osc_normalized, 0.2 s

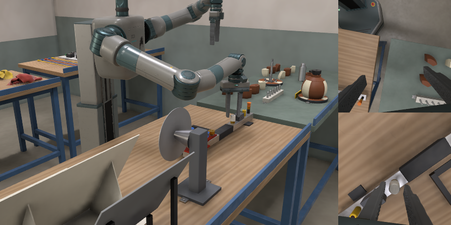R 627 -23 80, 0 0 -100, -90 -44 0, 41. L 447 377 370, 0 0 -100, 0 100 0, 128. Base. Camera 830 -1604 648, -30 89 -33, 95 31 -1

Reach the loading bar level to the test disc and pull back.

[0.001, 0.001, 0.186, 0.000, 0.000, 0.000, 0.37, 0.000, 0.000, 0.000, 0.000, 0.000, 0.000, -1.00, 0.000, 0.000, 0.000]
